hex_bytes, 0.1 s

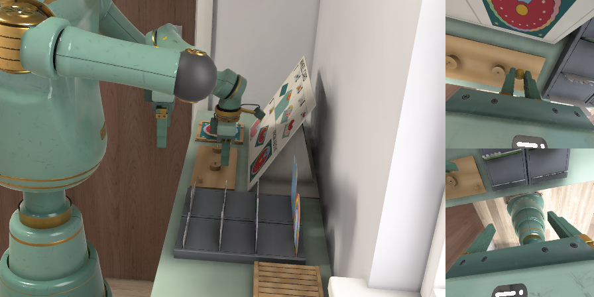R -105 596 1340, 0 100 0, 0 0 -100, 110. L 48 751 1525, 0 100 1, -6 1 -100, 19. Base. Camera 817, 2 43 90, 100 -5 0

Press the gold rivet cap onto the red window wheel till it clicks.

8008008008008008000007E26D080A800800800FFF800800800
